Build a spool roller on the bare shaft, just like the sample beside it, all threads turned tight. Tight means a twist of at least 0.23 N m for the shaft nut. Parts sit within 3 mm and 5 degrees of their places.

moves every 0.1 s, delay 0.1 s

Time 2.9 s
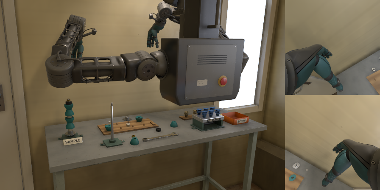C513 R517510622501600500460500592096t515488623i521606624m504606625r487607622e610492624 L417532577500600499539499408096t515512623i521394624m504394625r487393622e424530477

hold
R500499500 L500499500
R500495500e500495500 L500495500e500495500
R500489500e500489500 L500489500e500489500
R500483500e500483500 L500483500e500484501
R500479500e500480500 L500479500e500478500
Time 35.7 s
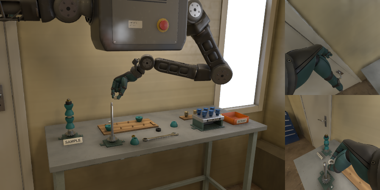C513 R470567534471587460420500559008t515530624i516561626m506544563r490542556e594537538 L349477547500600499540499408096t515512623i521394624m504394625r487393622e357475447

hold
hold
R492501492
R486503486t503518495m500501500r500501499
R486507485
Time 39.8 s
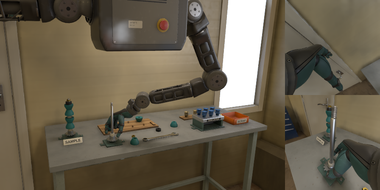C513 R465612529471587460420500560042t515508624i515585625m506544574r490540566e586544531 L349477547500600499540499408096t515512623i521394624m504394625r487393622e357475447

R527490518
R537490518
R545494514
R547498510
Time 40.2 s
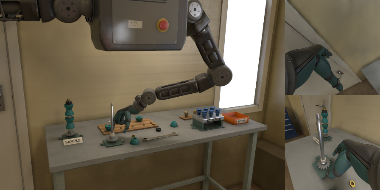C513 R475608535471587460420500560042t515508624i515585625m506544574r490540566e595537536 L349477547500600499540499408096t515512623i521394624m504394625r487393622e357475447

R547505504
R544511500
R532516498
R519517499
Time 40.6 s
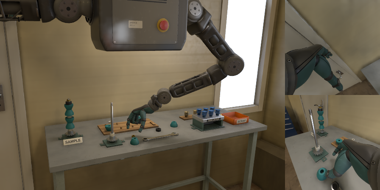C513 R493610538470587460420500560042t515508624i515585625m506544574r490540566e607526538 L349477547501600499540499408096t515512623i521394624m504394625r487393622e357475447

R508512499
hold
hold
hold
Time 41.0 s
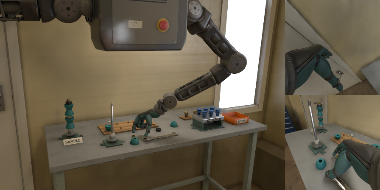C513 R499615537470587460420500560042t515508624i515585625m506544574r490540566e609524538 L349477547500600499540499408096t515512623i521394624m504394625r487393622e357475447

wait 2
R494506492t500502500i501498500
R489511485500500501500t500507500i501492500m500500499r500500499
R486514480t500502500i500498500m500500501r500499500
R488514483t500509499i500491499m500500499r500500498
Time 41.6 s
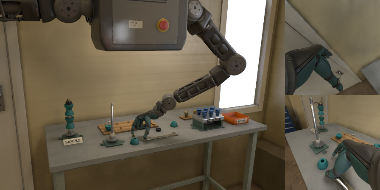C513 R496617534470586460420500560038t515510624i515583625m506544574r490540566e607527535 L349477547500600499540499408096t515512623i521394624m504394625r487393622e357475447

R491512488t499500500i500501500m500500501r500500501
R493509491t500499500
R497505496r500500501
hold
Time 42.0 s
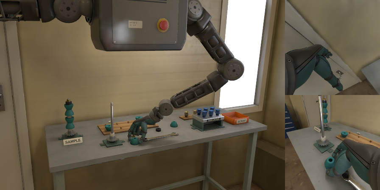C513 R492621529470586460420500560033t515514624i515579625m506544574r490540566e603532530 L349477547500600499540499408096t515512623i521394624m504394625r487393622e357475447

R500500500
R500500500
Rt499506500i499495500
hold
Ri500495500
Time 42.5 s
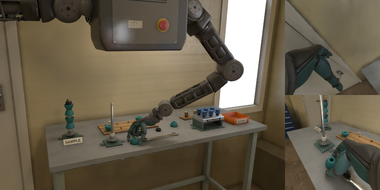C513 R492622528470586460420500560032t515514624i515579626m506544574r490540566e603532530 L349477547500600499540499408096t515512623i521394624m504394625r487393622e357475447

Rt499504500i500494500
Rt500504500i501494500
Rt500504500i500494500
Rt500503499i500496499
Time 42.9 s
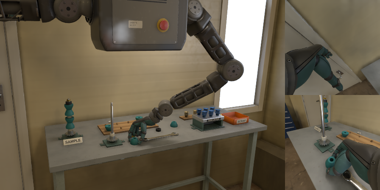C513 R492622528470586460420500560026t515518625i515573626m507544574r490540566e603532530 L349477547500600499540499408096t515512623i521394624m504394625r487393622e357475447

Rt500510498i501491498m500500498r500500498
Rt501516497i502486497m500500497r500500497
Rt500510499i501492499
R500498500t500507499i500494499m500500497r500500497
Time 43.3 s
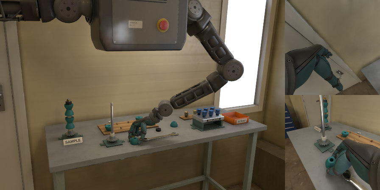C513 R492622528470586460420500560024t515519624i515572625m507544572r490540564e603532530 L349477547500600499540499408096t515512623i521394624m504394625r487393622e357475447

R499490500i500493499m500500497r500500497
R498478502m500500497e507492506
R493463506m500500497r500500497
R488451510
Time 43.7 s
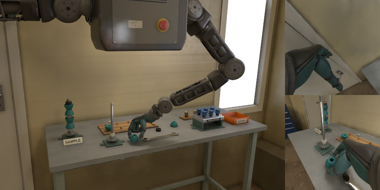C513 R492616529470586460420500560025t515519624i515572625m507544569r490540561e604531530 L349477547500600499540499408096t515512623i521394624m504394625r487393622e357475447

R482445513t501507499m500500497r500501497
R480445514
R478446514t501509499i502491498m500500497
R476446512t501511499i502489498r500501499
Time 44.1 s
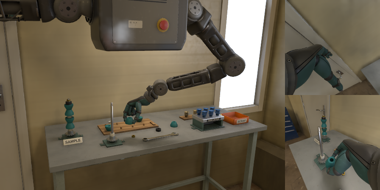C513 R485594534470587460420500560025t515519624i515572625m507544566r490541557e606527536 L349477547500600499540499408096t515512623i521394624m504394625r487393622e357475447

R474446510t500509499i501491498m500501498r500501499
R473448507t501507499i501494499
R476457500r500501499
R480468495i501494499
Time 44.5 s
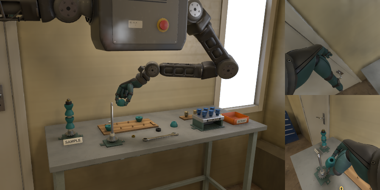C513 R474573538470586460420500560025t515519625i515572625m507545563r490542556e601530541 L349477547500600499540499408096t515512623i521394624m504394625r487393622e357475447

R489483494
R496493498
Ri500493499r500500501
R500500500
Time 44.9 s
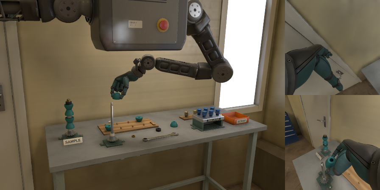C513 R471566536470586460420500560025t515519624i515572625m507545563r490543556e596535541 L349477547500600499540499408096t515512623i521394624m504394625r487393622e357475447

R498501499
R493502491
R488503483e487512491
R486506480
